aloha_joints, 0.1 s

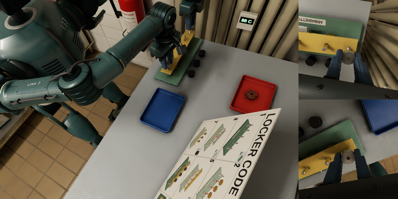R joints 100 -18 -92 58 -79 91 -90, 426 172 96, 0 0 -100, -25 -97 0, 24. L joints 103 71 -94 99 96 -98 21, 436 391 104, -1 0 -100, 13 99 0, 23. Torso joints 268. Base. Camera 650 -254 655, -33 39 -86, 89 44 -14
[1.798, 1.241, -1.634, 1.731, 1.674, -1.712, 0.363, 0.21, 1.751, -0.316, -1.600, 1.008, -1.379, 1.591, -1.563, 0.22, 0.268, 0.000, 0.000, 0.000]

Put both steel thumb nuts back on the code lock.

[1.783, 1.251, -1.638, 1.749, 1.666, -1.693, 0.391, 0.00, 1.751, -0.314, -1.602, 1.013, -1.381, 1.589, -1.561, 0.00, 0.268, 0.000, 0.000, 0.000]
